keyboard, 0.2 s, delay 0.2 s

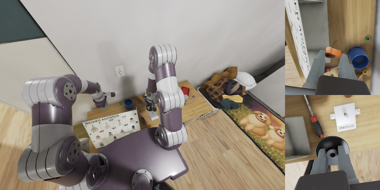R 65 707 371, 1 100 1, 93 -1 36, 21. L -279 640 341, 0 100 1, -4 -1 100, 28. Base. Camera 955, 0 82 57, 100 0 0

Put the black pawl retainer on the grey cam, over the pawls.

R> a13 r11 x6 L> x6
